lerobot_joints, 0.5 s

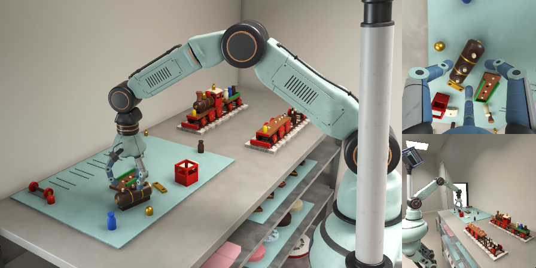R joints -17 42 74 -2 57 32, 569 178 83, 0 0 -100, 97 -24 0, 67, tips 0 -42 147, 36 21 147, -36 21 147. Torso joints 286. Base. Camera -183 981 683, 50 -78 -39, -84 -54 1
{"j1.pos": -17.1, "j2.pos": 41.9, "j3.pos": 74.3, "j4.pos": -2.5, "j5.pos": 56.8, "j6.pos": 32.4, "grip.pos": 47, "thumb_x.pos": 0.0, "thumb_y.pos": -41.6, "thumb_z.pos": 146.7, "index_x.pos": 36.4, "index_y.pos": 20.8, "index_z.pos": 146.7, "middle_x.pos": -35.8, "middle_y.pos": 20.6, "middle_z.pos": 146.7, "t1.pos": 286.3, "forward.pos": 0.0, "left.pos": 0.0, "turn_left.pos": 0.0}

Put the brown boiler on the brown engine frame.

{"j1.pos": -16.9, "j2.pos": 45.0, "j3.pos": 75.1, "j4.pos": -2.6, "j5.pos": 52.9, "j6.pos": 32.5, "grip.pos": 26, "thumb_x.pos": 0.0, "thumb_y.pos": -30.0, "thumb_z.pos": 146.8, "index_x.pos": 23.9, "index_y.pos": 13.7, "index_z.pos": 146.7, "middle_x.pos": -23.4, "middle_y.pos": 14.0, "middle_z.pos": 146.8, "t1.pos": 286.2, "forward.pos": 0.0, "left.pos": 0.0, "turn_left.pos": 0.0}
